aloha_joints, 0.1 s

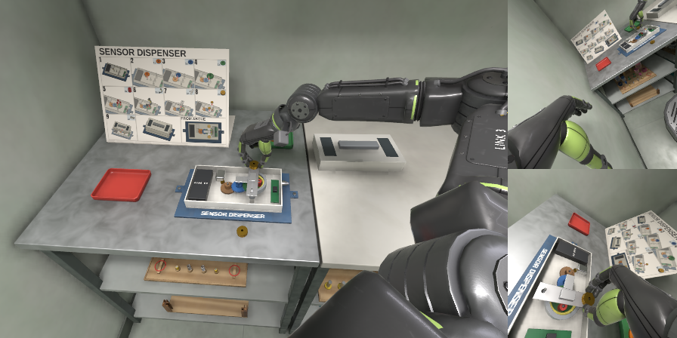R joints 109 75 -123 105 95 -37 -6, 477 -334 878, 1 1 -100, 85 53 1, 19, tips 16 30 125, 24 64 126, 6 63 125, -10 43 56, -22 42 51. L joints -18 69 71 121 107 -107 -7, 268 414 1075, 0 0 -100, -85 53 0, 96, tips 15 12 123, 21 -106 124, 4 -106 125, -13 -107 122, -28 -104 102. Torso joints 368. Base. Head -36 45. Camera 87 -48 1339, 57 -41 -71, -59 -81 0
[-0.321, 1.213, 1.232, 2.120, 1.863, -1.860, -0.126, 1.00, 0.015, 0.012, 0.123, 0.021, -0.106, 0.124, 0.004, -0.106, 0.125, -0.013, -0.107, 0.122, -0.028, -0.104, 0.102, 1.908, 1.309, -2.147, 1.834, 1.658, -0.654, -0.103, 0.19, 0.016, 0.030, 0.125, 0.024, 0.064, 0.126, 0.006, 0.063, 0.125, -0.010, 0.043, 0.056, -0.022, 0.042, 0.051, 0.368, 0.000, 0.000, 0.000, -0.628, 0.788]

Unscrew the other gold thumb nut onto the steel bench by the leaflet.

[-0.321, 1.213, 1.232, 2.121, 1.863, -1.860, -0.126, 1.00, 0.015, 0.012, 0.123, 0.021, -0.106, 0.124, 0.004, -0.106, 0.125, -0.013, -0.107, 0.122, -0.028, -0.104, 0.102, 1.826, 1.274, -2.056, 1.705, 2.004, -0.752, -0.661, 0.04, 0.016, 0.042, 0.121, 0.022, 0.055, 0.124, 0.006, 0.059, 0.124, -0.010, 0.044, 0.055, -0.021, 0.041, 0.052, 0.368, 0.000, 0.000, 0.000, -0.625, 0.788]
